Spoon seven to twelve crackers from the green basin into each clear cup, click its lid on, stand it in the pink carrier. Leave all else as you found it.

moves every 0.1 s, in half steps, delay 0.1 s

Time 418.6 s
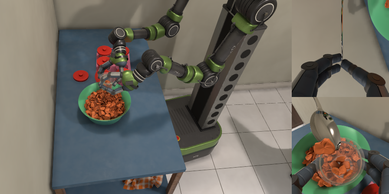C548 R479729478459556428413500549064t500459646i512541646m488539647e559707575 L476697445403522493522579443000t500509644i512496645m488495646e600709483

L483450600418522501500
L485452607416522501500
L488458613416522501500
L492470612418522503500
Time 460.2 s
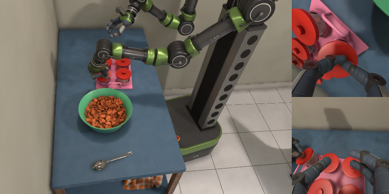C548 R477709551428564473465500594035t500473645i512526646m488526647e586713594 L470740500513588546426540445001t500509643i512502641m488479647e562688488

L510480522459500511500
R502498499 L510488524459500511500i500502499
L510492524461500508500
L508496523463500508500
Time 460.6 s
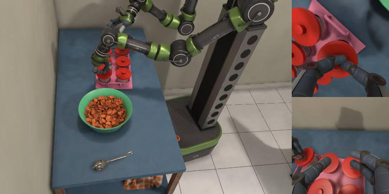C548 R477709551428564473465500594035t500473645i512526646m488526647e586713594 L471737504508597524425521438001t500509643i512502641m488479647e565691495

L507498519469500506500
L505498513479500506500
hold
hold
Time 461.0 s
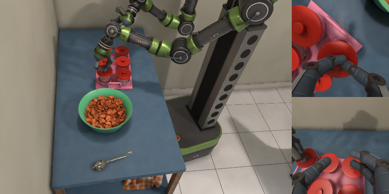C548 R477709551428564473465501594035t500473645i512526646m488526647e586713594 L471737507504600505424506435001t500509643i512502641m488479647e567692501

hold
hold
Lt500486494m500525490
hold
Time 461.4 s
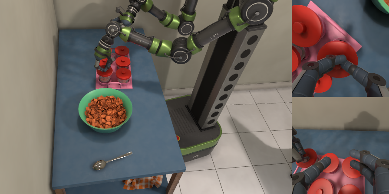C548 R477709551428564473465501594035t500473645i512526646m488526647e586713594 L472737507503600503424505435001t500509643i512502641m488479647e568692501

L501506498502500499500
L502520493506500498500
L502528491
L502528493
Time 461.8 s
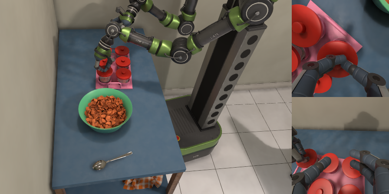C548 R477709551428564473465501594035t500473645i512526646m488526647e586713594 L472738507504600504424506435001t500509644i512502641m488479647e567692501

L501520498t500493497i500501499m500513495
Lt500500499i500501500m500501500
Lt500502500i500498500m500499500
Lt500503500i500497500m500498500
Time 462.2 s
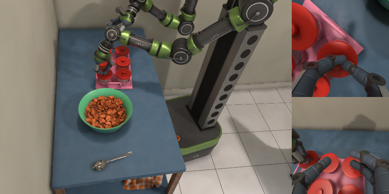C548 R477709551428564473465501594035t500473645i512526646m488526647e586713594 L471742506504600506424507435002t500509644i512502641m488478647e568692500

Lt500504500i500495500m500497499
Lt500510501i500483503m500493499
Lt500519502i500474505m500488499
Lt500521502i500467506m500490500
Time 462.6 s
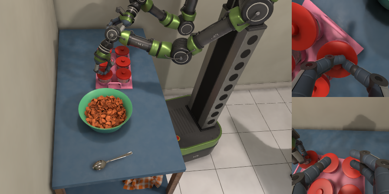C548 R477709551428564473465500594035t500473645i512526646m488526647e586713594 L471742506504600506424507435012t500514643i512497640m488473647e568692500

Lt500520502i500468505m500497500
Lt500515501i500487502
Lt500506501i500500501m500503500
Lt500498501i500504501m500505501
